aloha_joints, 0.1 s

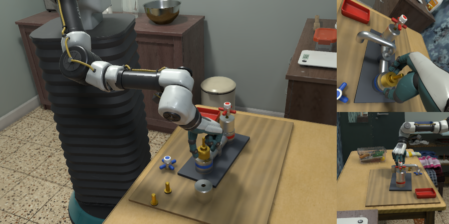R joints 17 41 71 71 -74 -62, 455 -457 90, -1 0 -100, 70 71 -1, 42, tips 15 18 125, 24 75 126, 6 76 126, -10 41 59, -22 39 54. Torso joints 410. Base. Camera 512 -1253 682, -16 85 -50, 99 15 -7
[0.300, 0.724, 1.234, 1.239, -1.286, -1.088, 0.44, 0.015, 0.018, 0.125, 0.024, 0.075, 0.126, 0.006, 0.076, 0.126, -0.010, 0.041, 0.059, -0.022, 0.039, 0.054, 0.410, 0.000, 0.000, 0.000]

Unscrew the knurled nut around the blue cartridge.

[0.118, 0.742, 1.454, 1.072, -1.038, -0.584, 0.44, 0.015, 0.018, 0.125, 0.024, 0.075, 0.126, 0.006, 0.076, 0.126, -0.010, 0.040, 0.064, -0.021, 0.040, 0.057, 0.410, 0.000, 0.000, 0.000]
